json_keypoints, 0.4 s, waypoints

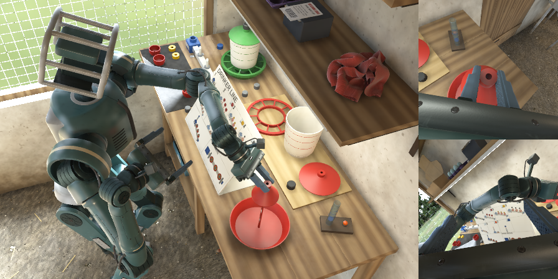R 335 -200 444, 57 82 -7, 73 -54 -42, 110. L 613 -157 259, 70 -30 -65, -40 -92 -1, 25. Base. Camera 501 -960 1346, -6 66 -75, 99 11 2
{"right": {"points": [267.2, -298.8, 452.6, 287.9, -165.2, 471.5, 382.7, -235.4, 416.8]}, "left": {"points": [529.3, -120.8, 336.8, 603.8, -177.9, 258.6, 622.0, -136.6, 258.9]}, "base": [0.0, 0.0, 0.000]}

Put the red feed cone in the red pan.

{"right": {"points": [267.3, -298.7, 452.8, 287.9, -165.1, 471.8, 382.7, -235.3, 417.1]}, "left": {"points": [528.3, -121.1, 202.0, 605.0, -173.0, 123.8, 618.6, -142.0, 124.0]}, "base": [-0.1, -0.3, 0.000]}
